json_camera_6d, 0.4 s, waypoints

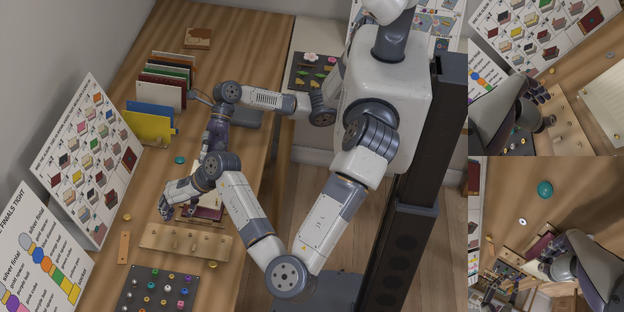R -92 16 1850, -25 69 -68, -9 68 73, 0, tips 16 39 124, 22 53 125, 4 55 125, -13 54 122, -27 51 109. L -140 144 1687, -6 75 66, 98 15 -9, 31, tips 15 -24 125, 21 -70 126, 4 -70 126, -12 -70 122, -28 -72 110. Base. Camera 1325, 6 -75 -66
{"right": {"position": [-0.092, 0.016, 1.850], "rotation": [-0.965, -0.242, 0.105, -0.091, 0.680, 0.727], "gripper": 0.000, "thumb": [0.016, 0.039, 0.124], "index": [0.022, 0.053, 0.125], "middle": [0.004, 0.055, 0.125], "ring": [-0.013, 0.054, 0.122], "little": [-0.027, 0.051, 0.109]}, "left": {"position": [-0.140, 0.144, 1.687], "rotation": [0.169, -0.645, 0.746, 0.984, 0.153, -0.090], "gripper": 0.031, "thumb": [0.015, -0.024, 0.125], "index": [0.021, -0.070, 0.126], "middle": [0.004, -0.070, 0.126], "ring": [-0.012, -0.070, 0.122], "little": [-0.028, -0.072, 0.110]}, "base": [0.000, 0.000, 0.000]}

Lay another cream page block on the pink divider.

{"right": {"position": [-0.094, 0.037, 1.868], "rotation": [-0.980, -0.186, 0.076, -0.058, 0.625, 0.779], "gripper": 0.004, "thumb": [0.017, 0.038, 0.125], "index": [0.025, 0.055, 0.125], "middle": [0.004, 0.056, 0.125], "ring": [-0.013, 0.056, 0.122], "little": [-0.027, 0.053, 0.109]}, "left": {"position": [-0.140, 0.144, 1.687], "rotation": [0.169, -0.645, 0.746, 0.984, 0.153, -0.090], "gripper": 0.031, "thumb": [0.015, -0.024, 0.125], "index": [0.021, -0.069, 0.126], "middle": [0.004, -0.070, 0.126], "ring": [-0.012, -0.070, 0.122], "little": [-0.027, -0.072, 0.110]}, "base": [0.000, 0.000, 0.000]}
